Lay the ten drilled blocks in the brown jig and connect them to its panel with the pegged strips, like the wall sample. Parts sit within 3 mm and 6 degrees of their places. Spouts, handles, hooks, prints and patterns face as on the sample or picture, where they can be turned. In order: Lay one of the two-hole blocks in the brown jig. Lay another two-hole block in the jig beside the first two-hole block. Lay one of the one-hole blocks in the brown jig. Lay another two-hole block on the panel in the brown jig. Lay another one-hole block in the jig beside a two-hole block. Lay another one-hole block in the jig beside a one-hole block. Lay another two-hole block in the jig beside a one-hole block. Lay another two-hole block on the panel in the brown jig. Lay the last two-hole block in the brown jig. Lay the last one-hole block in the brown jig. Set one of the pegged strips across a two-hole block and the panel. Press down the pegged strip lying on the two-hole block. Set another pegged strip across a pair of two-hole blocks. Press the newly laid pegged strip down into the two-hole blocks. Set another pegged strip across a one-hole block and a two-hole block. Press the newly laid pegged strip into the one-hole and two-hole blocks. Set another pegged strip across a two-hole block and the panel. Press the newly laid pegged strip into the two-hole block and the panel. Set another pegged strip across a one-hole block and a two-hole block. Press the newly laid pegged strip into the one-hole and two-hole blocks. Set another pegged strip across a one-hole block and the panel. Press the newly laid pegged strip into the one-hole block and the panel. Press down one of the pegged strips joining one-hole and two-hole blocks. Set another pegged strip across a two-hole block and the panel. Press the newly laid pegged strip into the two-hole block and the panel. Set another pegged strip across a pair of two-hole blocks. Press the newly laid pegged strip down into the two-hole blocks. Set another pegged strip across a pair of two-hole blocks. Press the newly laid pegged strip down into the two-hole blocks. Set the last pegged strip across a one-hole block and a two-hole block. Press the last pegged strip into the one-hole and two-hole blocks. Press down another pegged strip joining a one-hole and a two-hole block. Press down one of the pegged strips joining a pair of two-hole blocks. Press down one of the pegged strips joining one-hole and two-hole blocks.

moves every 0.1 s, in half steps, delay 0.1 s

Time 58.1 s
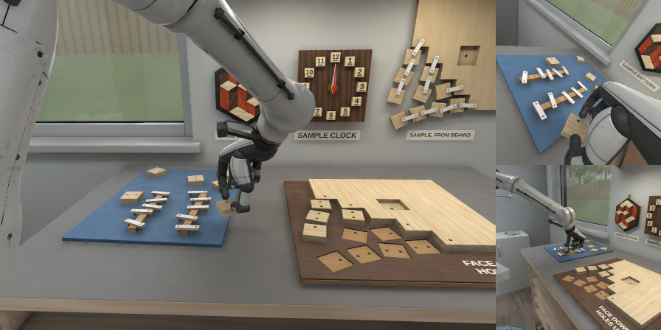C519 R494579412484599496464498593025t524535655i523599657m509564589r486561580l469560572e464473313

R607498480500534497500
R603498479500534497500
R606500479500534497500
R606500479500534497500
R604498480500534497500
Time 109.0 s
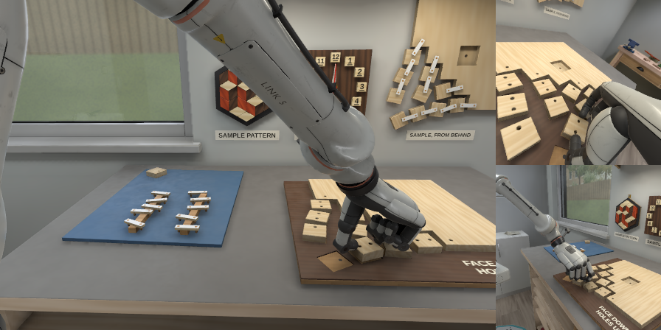C519 R558589382495598517595500530025t523535655i523599657m509564589r485561579l469560572e464470303

R498504499
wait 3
Rt501507498i501493498
Rt500502499i500498499
Rt500499500i500501500
Rt500498500
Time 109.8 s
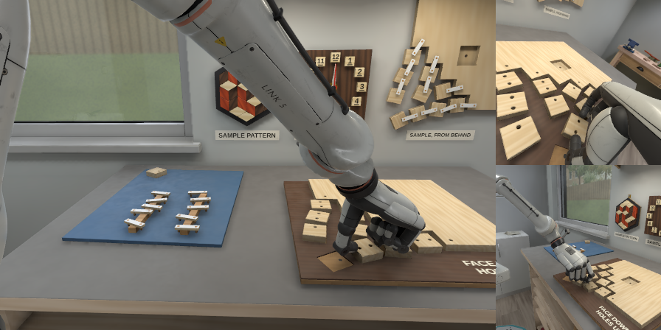C519 R558590382495598517595500530025t523535655i523599657m509564589r485561579l469560572e465470303

R498500499t500497500i500503500
Ri500502500
Rm500500501r500500501l500500501
hold
R497496500
R495482503m500498505r500498503l501498503
R487468510501498498500m500499508r500498506l501499504
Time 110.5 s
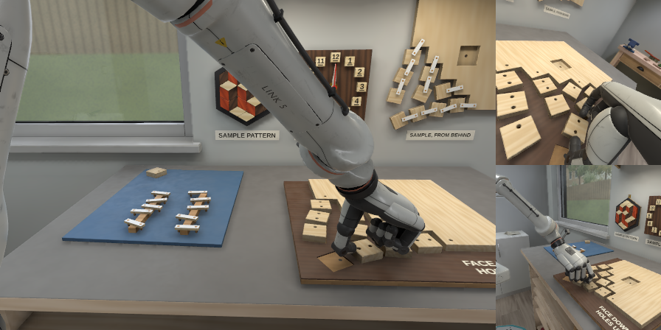C519 R558590382495598517595500530029t523532655i523601657m509564590r485560580l468560573e464470303

R464464530501494498500m500500508r500499505l501497507
R438472550500490500500m500500509r500499509l500499505
R422484564499490502500m500499507l500500504
R419494568500490500500m500499506r500499506l501500502
R416498572500488500500l501500502
